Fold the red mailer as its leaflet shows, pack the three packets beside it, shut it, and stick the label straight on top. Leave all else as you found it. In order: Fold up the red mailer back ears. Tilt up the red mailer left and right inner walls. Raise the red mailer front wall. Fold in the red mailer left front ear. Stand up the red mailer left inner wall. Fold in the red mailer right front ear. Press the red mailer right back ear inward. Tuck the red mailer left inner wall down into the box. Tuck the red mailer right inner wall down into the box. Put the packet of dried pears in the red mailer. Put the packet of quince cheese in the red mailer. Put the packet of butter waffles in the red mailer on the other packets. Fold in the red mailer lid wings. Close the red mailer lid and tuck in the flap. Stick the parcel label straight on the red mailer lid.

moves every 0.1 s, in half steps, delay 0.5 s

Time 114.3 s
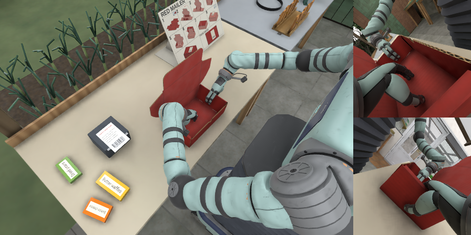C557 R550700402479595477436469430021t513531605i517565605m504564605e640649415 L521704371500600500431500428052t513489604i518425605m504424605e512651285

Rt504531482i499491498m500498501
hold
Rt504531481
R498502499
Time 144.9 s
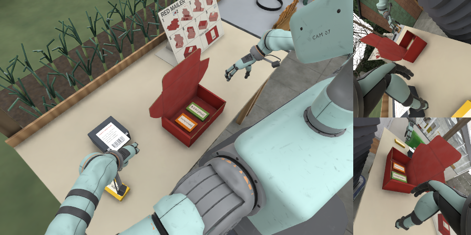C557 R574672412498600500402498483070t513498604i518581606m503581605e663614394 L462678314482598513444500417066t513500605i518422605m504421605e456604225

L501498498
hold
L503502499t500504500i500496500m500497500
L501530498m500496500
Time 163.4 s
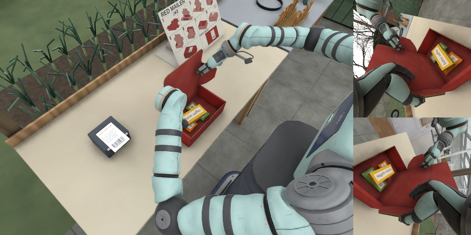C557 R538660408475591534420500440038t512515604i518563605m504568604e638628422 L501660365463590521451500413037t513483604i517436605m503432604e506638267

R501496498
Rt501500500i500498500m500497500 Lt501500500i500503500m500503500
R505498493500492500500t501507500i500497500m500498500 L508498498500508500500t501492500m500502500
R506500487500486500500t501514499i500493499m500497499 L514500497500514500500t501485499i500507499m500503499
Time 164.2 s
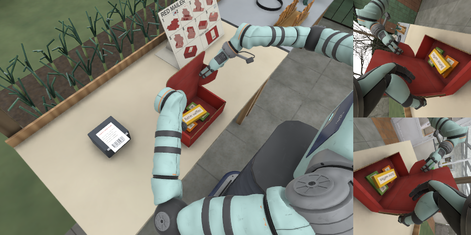C557 R539660405470591530429500430043t512509604i518564605m504565605e638627422 L504660365466591525440500420044t513492604i517436605m503435605e505637266

R501498496t501515496i500491498m500492499 L504498501t501485496i500509498m500508499
Rm500492499 Li500508498m500508499
R502496497t501511497i500493498m500493499 Lt501489497i500507498m500507499
Rt499490503i500506503m500502502 Lt499510503i500494503m500499502
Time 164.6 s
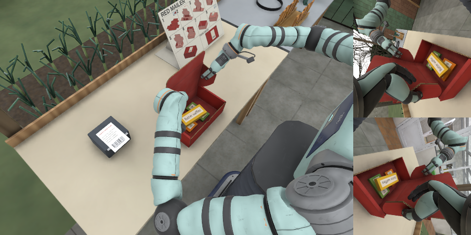C557 R540661404469591528433500426023t513523603i518555604m504561604e638627422 L505661364468591528435500424023t513477603i517444604m503439604e505637266

Rt499492503i500507503 Lt499508503i500493503m500496502
R502498497t499490503i500507503m500502502 Lt500502501i500497501m500498501
Rt500495502 Lt500503501i500497500m500500501
Ri500501500 L501500498
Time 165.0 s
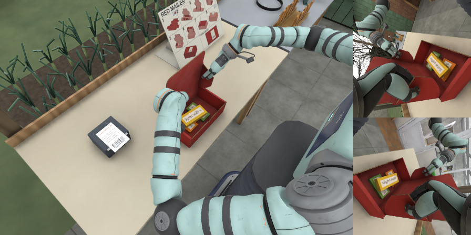C557 R540661403468591528435500424005t514533601i518547602m504553603e638627422 L506661365468591528434500425005t514467601i517453602m503446603e505637266

Rt501502500i500497500m500497500 Lt500502501i500500501m500502500
R499498497t501508498i500496499m500499499 L503498499t500497500i500499501m500501500
Rt501515497i500493498m500497499 L503498499t501490498i500504499m500502499
Rt502521494i500490496m500496498 Lt502482495i500508497m500504498
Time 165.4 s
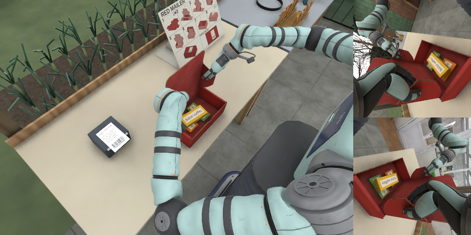C557 R540661403468591528434500424022t512521605i518555606m504556605e638627422 L506661364468591528434500425017t513475604i517447604m503444605e505637266

R501498498t502521493i499490496m500495498 Lt502479493i500511496m500506498
L503498499
Rt499493502i500507503m500501502 Lt501488495i500505498m500504499
Rt499491502i501509503 Lt501490496i500505498
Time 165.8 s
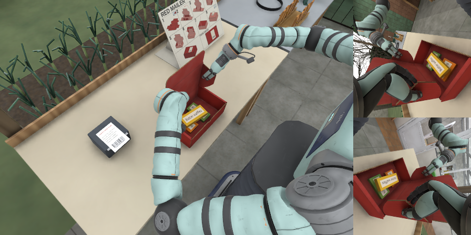C557 R540661403468591528434500424016t513524605i518551605m504554605e638628422 L506661364468591528434500425019t512477605i517446605m503445605e505637266

Rt499493502m500501502 Li500506498
Rt500498500i500503500m500496500 Lt501489496m500501500
Rm500495500 L501498498t501488496i499507498m500502500
Rt500502500m500495500 Li499508498
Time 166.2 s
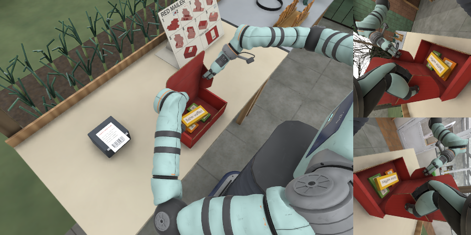C557 R540661403468591528434500424006t513531603i517548604m504551604e638628422 L506661364468591528434500425000t514465602i517453603m503452603e505638266

Rt500501500i500501500m500495500 Lt501488495i499509497m500502499
Rm500495500 Lt501487495i500510497m500502500
Rt501508498i500497499m500499499
Rt501515495i500491497m500498497 Li500510496m500502500
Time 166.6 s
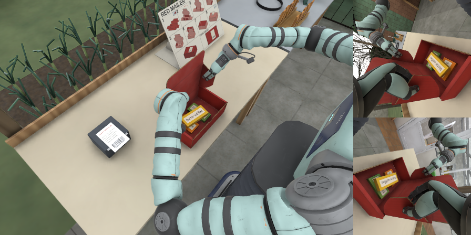C557 R540661403468591528434500424014t513525604i518553605m504548605e638628422 L506661364468591528434500425000t514465602i518453603m503453603e505638266

Rt502521492i500488496m500496497 Lt501485494i499510496m500502499
R501498498 Lm500502499
Rt501513495m500496498 Li499510496
Rm501495498
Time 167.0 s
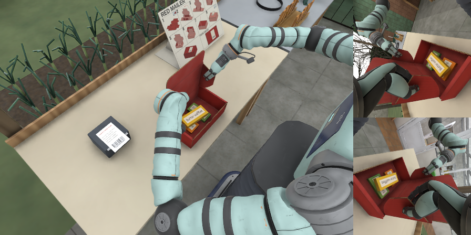C557 R540661403468591528434500424011t513525605i517553605m504543605e638628422 L506661364468591528434500425000t514465603i518454604m503455603e505638266

Ri499495499
R503498499t501513495m500494498 L498498499
R503498502t501514495i500494498 L498498496
Ri500494498m500493497
Rt501515494
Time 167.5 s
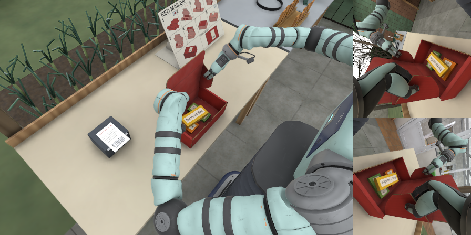C557 R540661403468591528434500424000t513533602i518546602m503543604e638628422 L506661364468591528434500425000t514465603i517454604m503455603e505637266

Ri499493497m501492496
hold
hold
R515512489508500510500 L515514489508500510500
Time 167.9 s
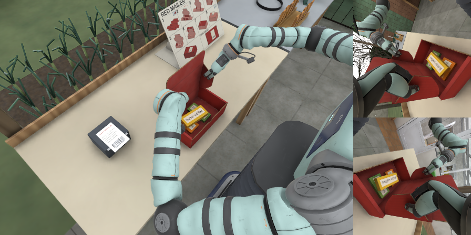C557 R540661403468591528435500424000t513533603i518545603m503543604e639628422 L506661364468591528434500425000t513465603i517454604m503455603e505637265

R529526476516500519500 L529528476516500519500
R534532472518502522500 L532534471518500522500
R531536473518502522500 L530536474520500524500
R526540477520500521500 L526540479520500524500
R524544480521500522500 L522544482518500522500
R521546483520500524500 L520546482518500522500
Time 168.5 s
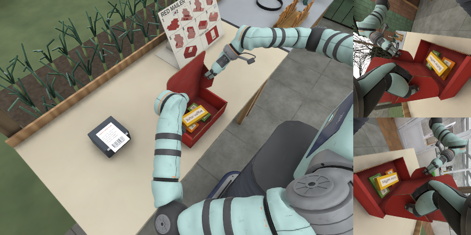C557 R542663402464588531435500424000t513533603i517545603m503542604e644631420 L507663362464588532434500425000t513465603i517454604m503455603e508642260

R519546484518500522500 L519546484520500524500e571544457
R516546484520500524500 L517548485520500524500
R514544487518500522500 L514546487520500521500i500511495m500501500
R510528492511500512500 L508528491513500514500
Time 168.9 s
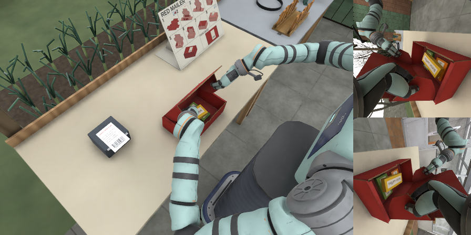C557 R548671397450575544434500425000t513533603i517545603m503542604e655643412 L513671357450574544434500425000t513465603i517454604m503455603e520652250

Rt501512495i500496498m501495498 Lt502489495i500508496
R501498498t500504499i500499500m500498500 L503498499t501496499i500503499m500501500
R501494498498500499500t500499500i500501500m500501500 L503494499497500498500t500501500i500499500m500500499
R501486498495500497500t500499500i500502500 L501486498496500495500t500501500i500498500m500499500
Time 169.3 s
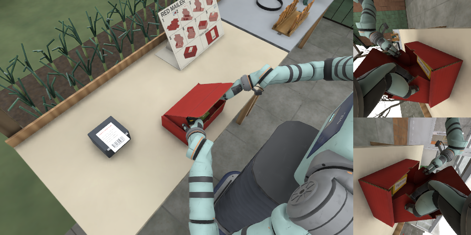C557 R551680394438557554434500425000t513533603i517544603m503541603e665653400 L517680354438557554434500425000t513465603i517454604m503455603e534660241

R502480497495500494500t500499500i500502500m500502500 L501480498495500494500t500501500i500498500m500498500
R503472495494500491500t500499499i500503500m500503500 L504474498493500493500t500501499i500497500m500497500
R506466495492500490500t501496499i500507501m499508500 L506466495491500492500t501506500i500494501m500493501
R510462492493500493500t501492500i500511502m500513501 L510462490493500493500t501510500i500492501m500491501
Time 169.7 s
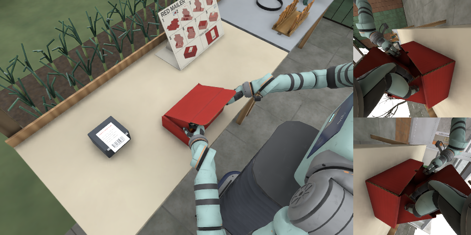C557 R552683393436553555434500424000t513531604i517545603m503541604e666654399 L517683354436553556434500425000t512466603i517454604m503455603e535660241

R516460491495500497500t501492500i501509502m500512501 L513460485496500495500t502511501i500493501m500492502
R520460489495500497500t501493500m501508501 L513460482498500496500t501509500i500495500m500495501
R520460489496500495500t500498501m501504501e505488511 L513460482498500496500t500503500m500497501e492492497
R517460490498500496500t500501500 L511460484496500495500t500499500e491492499
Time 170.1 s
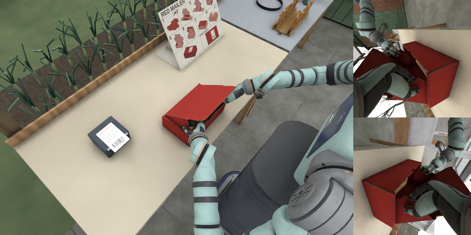C557 R553677393440560553434500425008t512526604i517548603m503545604e664651403 L518677353440560553434500425008t512471604i517450604m503451603e531658242

R516462491498500496500t500502500i500501500 L510462485496500495500i501499500
R511476495t500502500 L507476490
hold
hold
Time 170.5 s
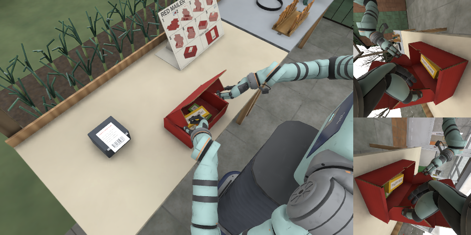C557 R556670391442564550434500425026t513519604i517557605m503557605e665648406 L520670350442563551434500425026t513481604i517443605m503443605e529656241

hold
hold
hold
hold
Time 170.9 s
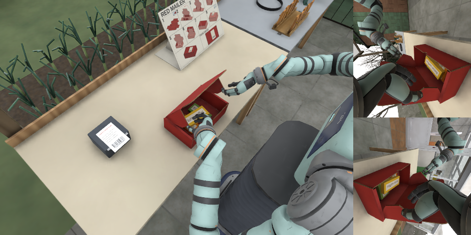C557 R558664390443566550434500425025t513520604i518558605m503558605e666645408 L522664348443566550434500425025t513480604i518442605m503442605e527655240

hold
R498488489491512496500t500497500i500502500m500503500 L489496480491498489500t500506500i500494500m500493500
R495480479481524492500 L477496462480498479500t500512500i500488500m500488500
R493478475480526491500i500502500 L474496457478498475500t500517500i500484500m500484500
R494478477478526490500 L474494457479498474500t500518500i500483500m500483500
R496478478477526491500 L472494463478498472500
R496478478478526492500 L465496476477498474500e461454500
R496478478480528491500 L454498500478496475500
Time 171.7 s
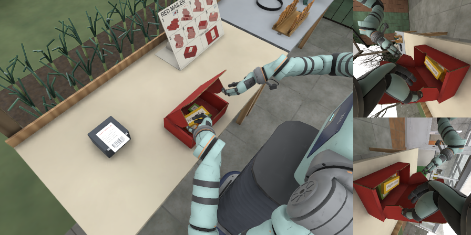C557 R558663388448569549430498429027t513520604i518559605m503559605e662649406 L520664345447571546435500424031t513482604i518439605m503439605e522650238

R495478479480528491500 L444498525479496474500
R494478481478526492500 L433500548479496474500
R492478480478528497500 L425502563481494475500
R492476480478530500500 L425500570481494475500
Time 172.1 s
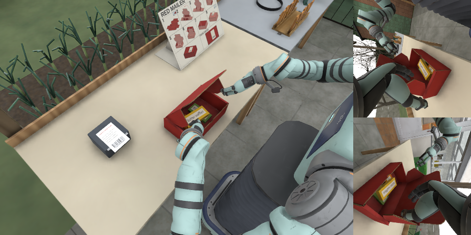C557 R557659383463581546417493445030t513518604i518560605m503561605e652654402 L514664336462587532436500423068t513501605i518421605m503420605e513639235

R489474480481530504500 L431502572480496476500
R486474481484530509500 L454508577483496479500
R484474481486528513500 L479516583485496483500
R481474485490528518500 L514524582489496488500
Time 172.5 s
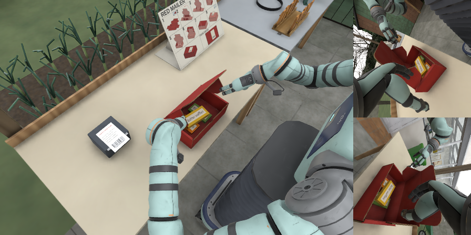C557 R556655378477590538407491465030t513518604i518560605m503561605e641657397 L500665343480597516438501421070t513502604i518420605m503419605e503632251

R480476486494528520500 L541530577493498493500
R480476486495528521500 L553532571495500497500
R479474488494528523500e477500487 L554532569498500496500
R477474487496528524500e476494500 L552536562498500496500
